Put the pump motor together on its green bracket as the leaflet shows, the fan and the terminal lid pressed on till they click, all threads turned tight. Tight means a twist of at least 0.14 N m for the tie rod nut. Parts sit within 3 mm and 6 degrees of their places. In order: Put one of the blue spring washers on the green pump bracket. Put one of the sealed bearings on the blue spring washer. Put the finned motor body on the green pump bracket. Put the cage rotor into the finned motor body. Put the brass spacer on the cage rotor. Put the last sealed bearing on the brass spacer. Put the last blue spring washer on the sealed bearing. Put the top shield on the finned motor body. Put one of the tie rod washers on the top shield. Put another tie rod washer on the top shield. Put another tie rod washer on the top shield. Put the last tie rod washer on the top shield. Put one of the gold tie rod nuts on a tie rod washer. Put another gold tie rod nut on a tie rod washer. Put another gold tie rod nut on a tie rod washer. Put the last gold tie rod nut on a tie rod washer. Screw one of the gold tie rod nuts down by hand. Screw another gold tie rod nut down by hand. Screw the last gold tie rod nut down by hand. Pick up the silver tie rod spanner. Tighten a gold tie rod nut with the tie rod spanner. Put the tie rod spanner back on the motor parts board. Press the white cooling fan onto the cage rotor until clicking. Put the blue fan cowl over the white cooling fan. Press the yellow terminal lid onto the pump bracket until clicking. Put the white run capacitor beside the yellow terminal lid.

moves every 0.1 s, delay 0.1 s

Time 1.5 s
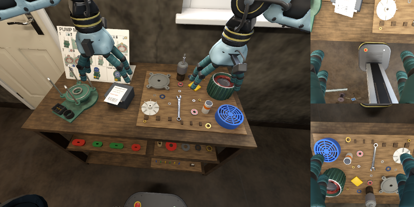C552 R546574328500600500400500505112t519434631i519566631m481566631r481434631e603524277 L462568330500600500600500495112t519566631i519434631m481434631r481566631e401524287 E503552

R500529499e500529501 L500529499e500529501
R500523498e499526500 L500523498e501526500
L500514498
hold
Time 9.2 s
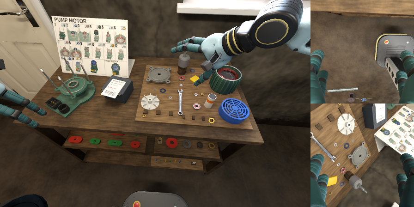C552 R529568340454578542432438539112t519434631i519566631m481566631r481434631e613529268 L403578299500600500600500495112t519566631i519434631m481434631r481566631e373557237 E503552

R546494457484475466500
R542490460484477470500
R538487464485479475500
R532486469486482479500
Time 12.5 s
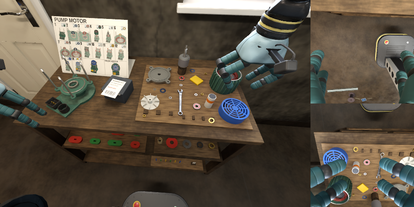C552 R555563315500600500400500505040t519473612i519529614m481529614r481471614e612523266 L403578299500600500600500495112t519566631i519434631m481434631r481566631e373557237 E503552

Rt500502498i500498497m500498497r500502497
Ri500498498m500498498r500502498
Rt500504498i500494498m500494498r500506498
Rt500501500i500498499m500498499r500502499
hold
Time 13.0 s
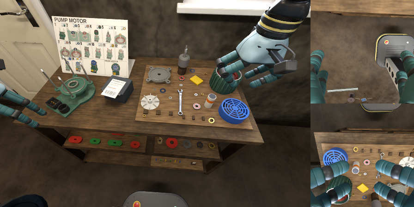C552 R555563315500600500400500505031t519477609i519524610m481524610r481476610e612523266 L403578299500600500600500495112t519566631i519434631m481434631r481566631e373557237 E503552

hold
Rt500499500
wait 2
B501502500
B503508502
B505518505
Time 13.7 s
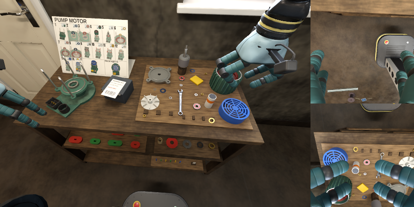C552 R554563315500600500400500505032t519476609i519524610m481524610r481476610e611523266 L403578299500600500600500495112t519566631i519434631m481434631r481566631e373557237 E503552

R497499500 B508528507
B511537509
B514546511
B516552512
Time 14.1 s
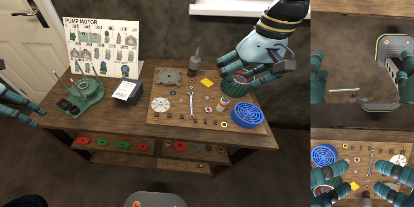C552 R554563316500600500400500505032t519476609i519524610m481524610r481476610e613523265 L403578299500600500600500495112t519566631i519434631m481434631r481566631e375557237 E503552

B518557513
B518561515
B518563516
B519563515
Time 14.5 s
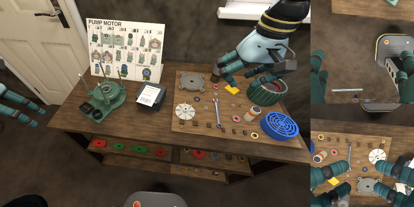C552 R554563315500600500400500505032t519476609i519524610m481524610r481476610e611523266 L403578299500600500600500495112t519566631i519434631m481434631r481566631e372557237 E503552

B519562515
B517559514
B516554513
B515547511
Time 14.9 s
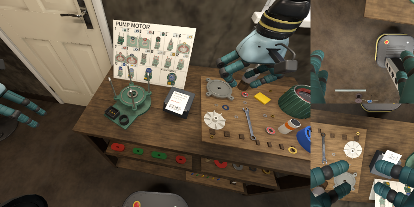C552 R555563315500600500400500505032t519476609i519524610m481524610r481476610e615523264 L404578299500600500600500495112t519566631i519434631m481434631r481566631e376557236 E503552

B512540510
B509531508
B507521505
B504511502
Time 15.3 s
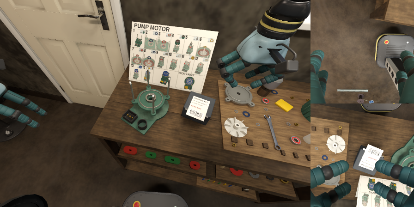C552 R555563315500600500400500505032t519476609i519524610m481524610r481476610e614523265 L404578298500600500600500495112t519566631i519434631m481434631r481566631e375557237 E503552

hold
hold
hold
L499500499
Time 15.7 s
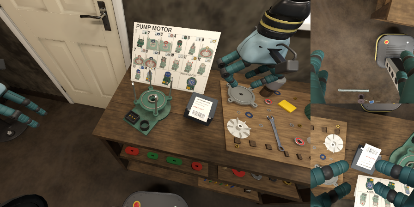C552 R555563315500600500400500505032t519476609i519524610m481524610r481476610e612523266 L404578299500600500600500495112t519566631i519434631m481434631r481566631e373557237 E503552

hold
hold
hold
hold
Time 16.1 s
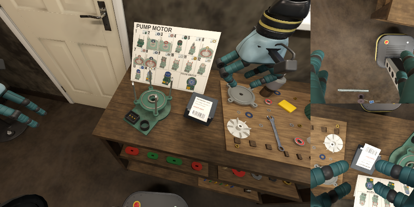C552 R554563315500600500400500505032t519476609i519524610m481524610r481476610e612523266 L403578299500600500600500495112t519566631i519434631m481434631r481566631e373557237 E503552

E492498
E468493
E435486
E404479
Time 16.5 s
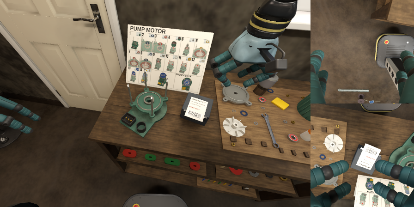C551 R548563319500600500400500498032t519476609i519524610m481524610r481476610e609523274 L399578291500600500600500502112t519566631i519434631m481434631r481566631e373557228 E499551

E385474
E383474
E400477
E432485
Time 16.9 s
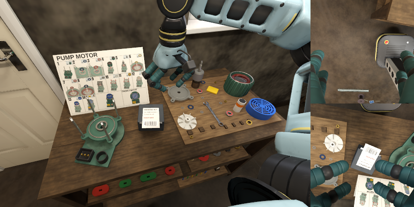C546 R509565330500600500409500458032t519476609i519524610m481524610r481476610e582525313 L383580245500600500591500542112t519566631i519434631m481434631r481566631e384559176 E476546

hold
hold
hold
hold
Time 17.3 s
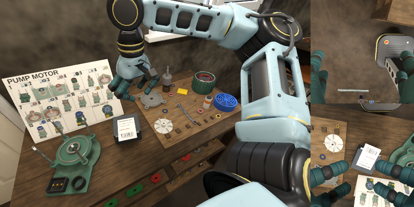C543 R486566328500600500421500439032t519476609i519524610m481524610r481476610e561526329 L383581217500600500579500561112t519566631i519434631m481434631r481566631e400560150 E462543

hold
hold
R506510508500512500500
R512521518500526500500
R519534529500542500500
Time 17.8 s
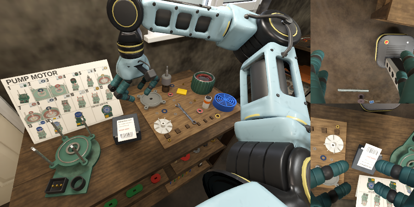C543 R486568330500600500418500443032t519476609i519524610m481524610r481476610e561526329 L383581216500600500579500562112t519566631i519434631m481434631r481566631e400560150 E462543

R524543537500553500500e523520500
R527548541500559500500e524521499
R528550542500562500500e523521498
R529551543501563500500
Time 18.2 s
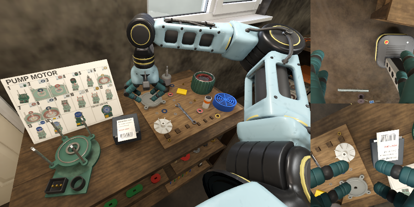C543 R492581341500600499400500496032t519476609i519524610m481524610r481476610e567532329 L383581216500600500579500562112t519566631i519434631m481434631r481566631e400560150 E462543

R529551543501564500500
R529552544501564500500
R529552544501564500500
R529551544501564500500e507516500
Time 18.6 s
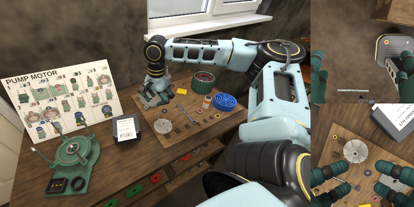C543 R501597355499600499421500561032t519476609i519524610m481524610r481476610e573539329 L383581216500600500579500562112t519566631i519434631m481434631r481566631e400560150 E462543

R529551544501564499500e503518502
R528551544501563499500e499516503
R528551543501563500500e495516505
R527548541502559500500e493513505
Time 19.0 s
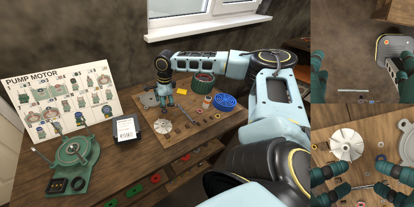C543 R510614369500600498479502598032t519476609i519524610m481524610r481476610e574545330 L383581216500600500579500562112t519566631i519434631m481434631r481566631e400560150 E462543

R524542537502553500500e490510506
R517529526502537500500e493509504
R510516514502521500500e495505503
hold
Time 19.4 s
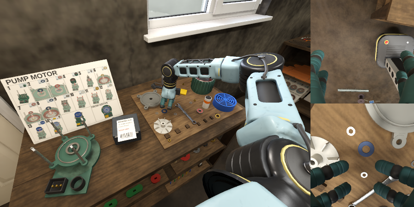C543 R516626380500600499532501595032t519476609i519524610m481524610r481476610e571549331 L383581216500600500579500562112t519566631i519434631m481434631r481566631e400560149 E462543

R501501501
hold
hold
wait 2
R500499499
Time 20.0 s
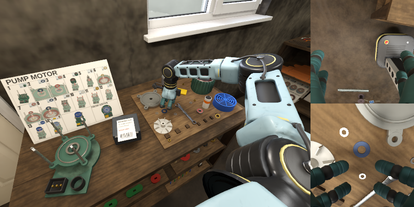C543 R517627381500600500536500593032t519476609i519524610m481524610r481476610e571549331 L383581216500600500579500562112t519566631i519434631m481434631r481566631e400560150 E462543

R499499499
hold
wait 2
R501510499
R501521499e496511503
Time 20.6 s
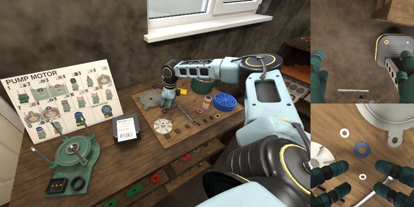C543 R516627381500600500536500593032t519476609i519524610m481524610r481476610e571549332 L383581216500600500579500562112t519566631i519434631m481434631r481566631e400560150 E462543

R500531499
R500534499
R501528499
R501520499500500500500
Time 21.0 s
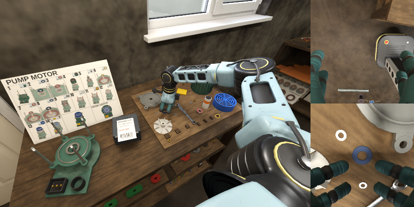C543 R516636381500600500536500593032t519476609i519524610m481524610r481476610e569553332 L383581216500600500579500562112t519566631i519434631m481434631r481566631e400560149 E462543

R501511499
hold
hold
hold
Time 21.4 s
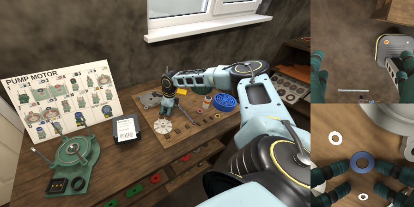C543 R516641381500600500536500593032t519476609i519524609m481524609r481476609e568554333 L383582216500600500579500562112t519566631i519434631m481434631r481566631e400560149 E462543

Rt500505500i500495500m500495500r500505500
hold
Rt500505500i500495500m500495500r500505500
Rt500505500i500495500m500495500r500505500
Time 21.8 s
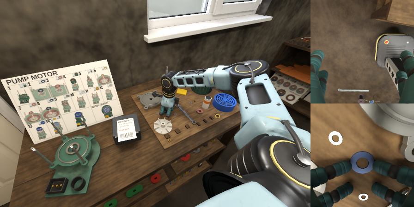C543 R516641381500600500536500593024t519480609i519520609m481520609r481480609e568555333 L383582216500600500579500562112t519566631i519434631m481434631r481566631e400560150 E462543

Rt500505500i500495500m500495500r500505500
Rt500500499i500499500m500495500r500505500
Rt500499499i500500499m500495500r500505500
Rm500495500r500505500
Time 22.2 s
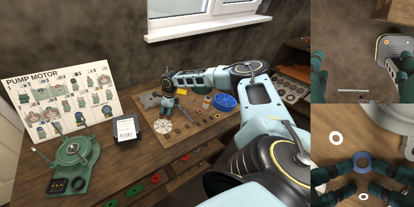C543 R516641381500600500536500593022t519481609i519519610m481515609r481485609e568555333 L383582216500600500579500562112t519566631i519434631m481434631r481566631e400560150 E462543

Rm500495500r500505500
Rm500495500r500505500
Rm500495500r500505500
Rm500495500r500505500
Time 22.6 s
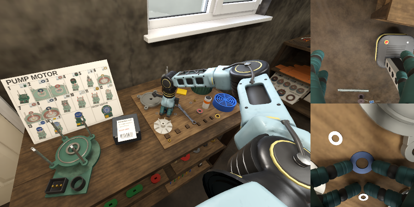C543 R517641381500600500536500593022t519481609i519519609m481509609r481491609e568555333 L383582216500600500579500562112t519566631i519434631m481434631r481566631e400560150 E462543

Rt500501500i500499500m500499499r500501499
Rt500502499i500496498m500498497r500502497
Rt500503499
Ri500495498m500497498r500503498
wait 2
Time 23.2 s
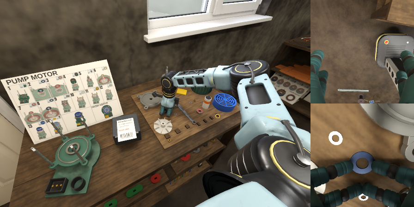C543 R517641381500600500536500593022t519481609i519519609m481507608r481494608e568555333 L383582216500600500579500562112t519566631i519434631m481434631r481566631e400560150 E462543

E508501
E532504
E566509
E597514
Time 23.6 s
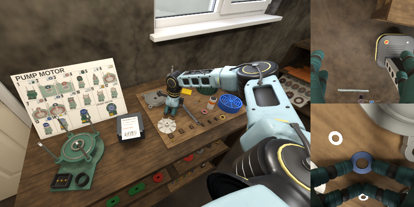C543 R527641379500600500543500590022t519481609i519519609m481506608r481494608e575554328 L382581225500600500583500556112t519566631i519434631m481434631r481566631e395560157 E466543

E615516
E614516
E595514
E561509
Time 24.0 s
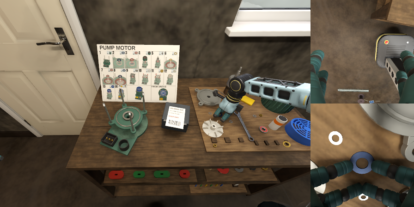C547 R592639351500600500579500561022t519481609i519519609m481506608r481494608e612553284 L393580279500600500599500513112t519566631i519434631m481434631r481566631e374559213 E493547

hold
hold
hold
hold
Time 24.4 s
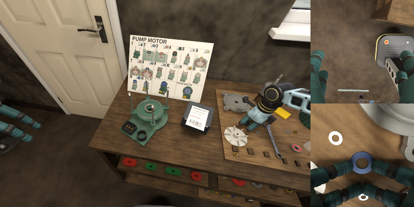C549 R610639336500600500587500548022t519481609i519519609m481506608r481494608e619553267 L402579295500600500600500498112t519566631i519434631m481434631r481566631e373558232 E502548

Rm500498499r500502499
Rm500499499r500501499
Rm500498498r500502498
R499497499
R498493500
R493487500500498500500
R486483501500496500500
R476480502500494500500
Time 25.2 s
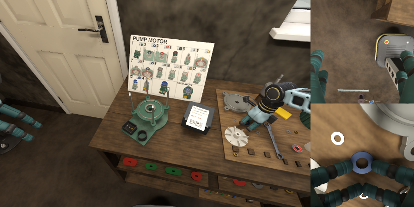C549 R609637336500600500587500549022t519481609i519519609m481506608r481494608e619552266 L402579295500600500600500497112t519566631i519434631m481434631r481566631e372558233 E502548

R466477504500492500500
R457473505500489500500
R449470506500487500500e491486513
R443467507500485500500e487483518
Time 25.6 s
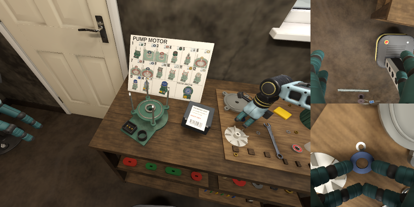C549 R600630337500600500583500556021t519481609i519519609m481506608r481494608e618550267 L402579295500600500600500497112t519566631i519434631m481434631r481566631e372558233 E502548

R439465507500484500500
R437465507500484501500
R436465507500484501500
R435466507499483501500
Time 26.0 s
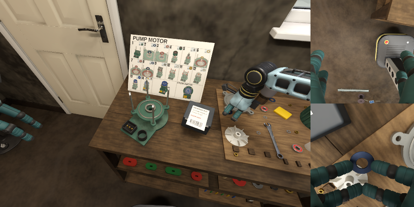C549 R581619340501600500573499569021t519481609i519519609m481506608r481494608e614544273 L402579295500600500600500497112t519566631i519434631m481434631r481566631e373558233 E502548

R435467507499483500500
R435468507500483500500e467484529
R434468507500483501500e464484528
R434468507500483501500e461484527
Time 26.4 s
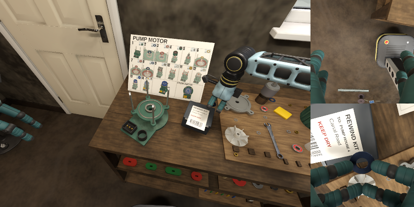C549 R561609342501600500559500581021t519481609i519519609m481506608r481494608e605540282 L402579295500600500600500497112t519566631i519434631m481434631r481566631e373558233 E502548

R435468507500483501500e458486526
R435468507500483501500e455489525
R434469507500483501500e451489523
R434472507501483501500
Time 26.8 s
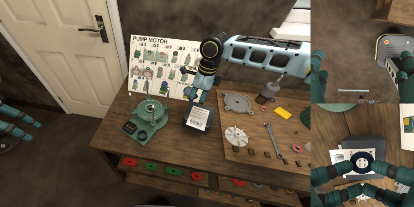C549 R540599345500600500543500590021t519481609i519519609m481506608r481494608e593535290 L402579295500600500600500497112t519566631i519434631m481434631r481566631e373558233 E502548

R434476507501483501500
R437486507501484500500
R442496506501485500500
R449509505501487501500
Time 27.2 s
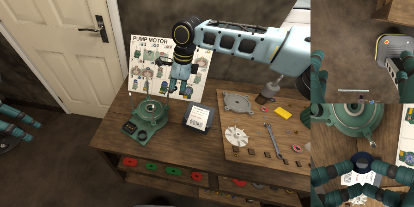C549 R519591348500600500525500597021t519481609i519519609m481506608r481494608e576533296 L402579295500600500600500497112t519566631i519434631m481434631r481566631e373558233 E502548

R457521504501488501500e459513508
R466532503501491501500e466518507
R474538503501493500500e472518504
R483542502501495500500
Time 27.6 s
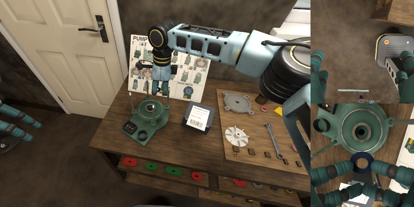C549 R504596349500600500512500599021t519481609i519519609m481506608r481494608e562537299 L402579295500600500600500497112t519566631i519434631m481434631r481566631e373558233 E502548

R490543501
R496540500
R499533499
R500522499
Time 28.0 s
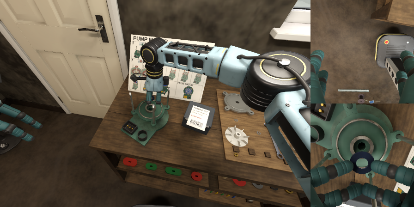C549 R499609350501600500507500600021t519481609i519519609m481506608r481494608e557544301 L402579295500600500600500497112t519566631i519434631m481434631r481566631e373558233 E502548

hold
hold
hold
hold
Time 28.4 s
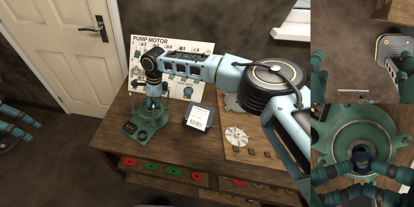C549 R498615350500600500507500600021t519481609i519519609m481506608r481494608e556546301 L402579295500600500600500497112t519566631i519434631m481434631r481566631e373558233 E502548

hold
hold
R502499499
R503499499
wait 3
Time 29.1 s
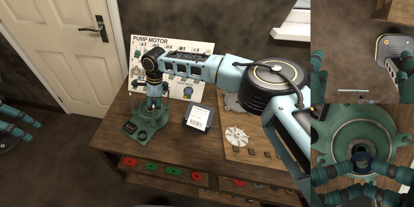C549 R499615350500600500507500600021t519481609i519519609m481506608r481494608e557546301 L402579295500600500600500497112t519566631i519434631m481434631r481566631e373558233 E502548

R501503498
R500506498
R500509498
R500509499500499501500
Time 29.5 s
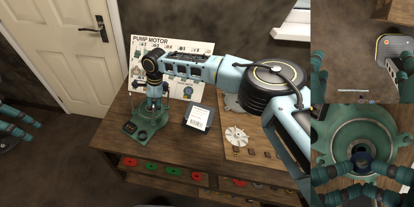C549 R499616350500600500507500600021t519481609i519519609m481506608r481494608e557547301 L402579295500600500600500497112t519566631i519434631m481434631r481566631e373558233 E502548

R500510499
R501510498
R501510498
R501509498
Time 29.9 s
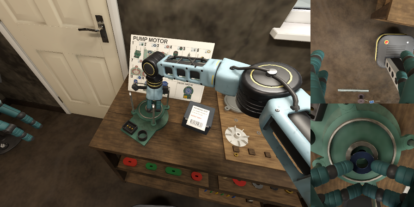C549 R499619350500600500507500600021t519481609i519519609m481506608r481494608e557549301 L402579295500600500600500497112t519566631i519434631m481434631r481566631e373558233 E502548

R500509499
R500509499
hold
R501503499500500500500
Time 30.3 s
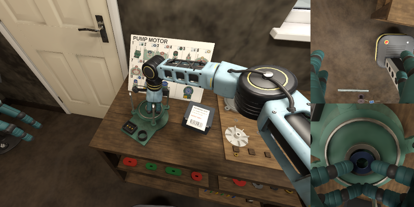C549 R499622350500600500507500600021t519481609i519519609m481506608r481494608e556550301 L402579295500600500600500497112t519566631i519434631m481434631r481566631e373558233 E502548

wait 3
Ri500497498m500500499r500500499
Rt500499500i500501500m500507502r500492502
Rt500494501i500506501m500516503r500484503
Rt500493501i500507501m500518502r500482502
